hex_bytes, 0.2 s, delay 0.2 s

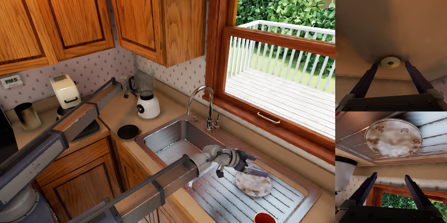R 340 698 616, 85 50 15, -17 0 98, 80. L -238 777 1388, 26 83 50, -89 0 45, 80. Camera 1582, -3 55 83, 100 5 0

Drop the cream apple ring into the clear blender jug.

8007FF8008008008000008007F680080280B7FE09A
